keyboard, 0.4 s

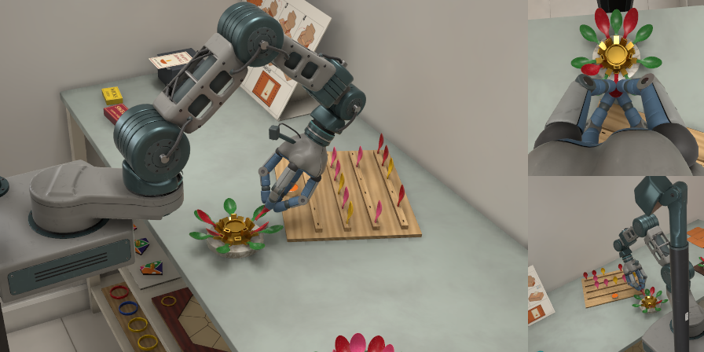R 33 1003 1513, -53 82 -22, 27 41 87, 8, tips 0 -14 156, 14 0 156, 0 13 156, -14 0 156. Base. Camera 1085, 1 53 85, 100 -1 0

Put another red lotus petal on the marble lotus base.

> a4 f3 s1 q1 l1 x8
